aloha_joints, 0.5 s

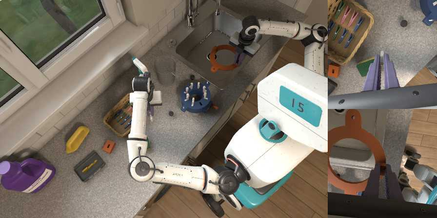R joints 109 49 -86 103 106 -105 -44, 432 -236 183, 0 0 -100, -98 -18 0, 11. L joints 118 48 -99 89 -72 102 7, 480 281 200, 0 1 -100, -57 -82 -1, 7. Torso joints 377. Base. Camera 39 439 1211, 37 -20 -91, -60 -79 -8
[2.051, 0.836, -1.722, 1.551, -1.259, 1.788, 0.121, 0.06, 1.897, 0.863, -1.504, 1.794, 1.855, -1.830, -0.775, 0.09, 0.377, 0.000, 0.000, 0.000]

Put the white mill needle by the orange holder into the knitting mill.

[2.095, 0.629, -1.691, 1.634, -1.138, 1.732, 0.590, 0.00, 1.898, 0.864, -1.503, 1.797, 1.854, -1.828, -0.774, 0.00, 0.377, 0.000, 0.000, 0.000]
